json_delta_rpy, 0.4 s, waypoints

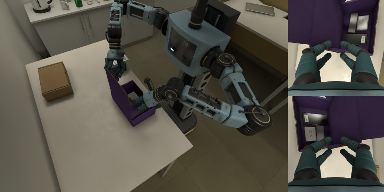R 476 -89 991, 35 52 -78, 93 -6 37, 19, tips 19 -18 131, 19 17 131, -19 19 131, -19 -19 131. L 463 141 989, 39 -48 -79, -92 -15 -37, 19, tips 18 18 131, 19 -17 131, -19 -20 132, -19 19 132. Base. Camera 680 494 1618, -34 -49 -80, -85 53 3

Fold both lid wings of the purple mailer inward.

{"right": {"position": {"x": -4.5, "y": -50.4, "z": 46.0}, "rotation": {"roll": -11.2, "pitch": -0.3, "yaw": 5.5}, "grip": 0.18, "thumb": {"thumb_x": 0.0, "thumb_y": 0.4, "thumb_z": 0.1}, "index": {"index_x": 0.0, "index_y": -0.2, "index_z": -0.1}, "middle": {"middle_x": 0.0, "middle_y": -0.1, "middle_z": 0.0}, "ring": {"ring_x": 0.0, "ring_y": -0.4, "ring_z": 0.2}}, "left": {"position": {"x": -9.5, "y": 49.7, "z": 45.7}, "rotation": {"roll": 11.1, "pitch": 0.9, "yaw": -5.4}, "thumb": {"thumb_x": 0.0, "thumb_y": 0.2, "thumb_z": -0.2}, "index": {"index_x": 0.0, "index_y": -0.5, "index_z": 0.5}, "middle": {"middle_x": 0.0, "middle_y": 0.6, "middle_z": -0.5}, "ring": {"ring_x": 0.0, "ring_y": -0.3, "ring_z": -0.1}}, "base": {"forward": 0.0, "left": 0.1, "turn_left": 0.0}}
